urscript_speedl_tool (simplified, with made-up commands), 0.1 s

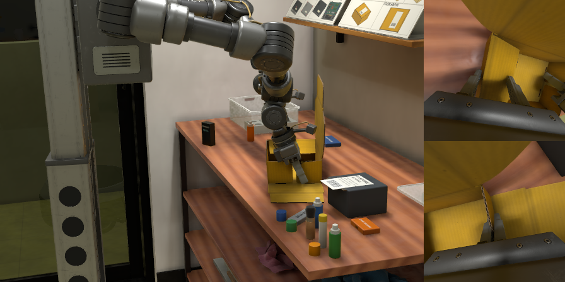R 245 608 1783, 40 92 -4, -9 0 -100, 2. L 232 559 1989, 32 93 -20, -8 -18 -98, 56. Base. Camera 1406, -1 26 96, 100 3 0

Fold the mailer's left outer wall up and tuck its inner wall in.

right: speedl(in_tool([0.000, 0.000, 0.000, 0.00, 0.00, 0.00]), a=5)
right: rq_move(255)
left: speedl(in_tool([-0.016, -0.008, 0.049, 0.41, -0.12, 0.13]), a=5)
left: rq_move(148)
set_base([0.000, 0.000, 0.00])
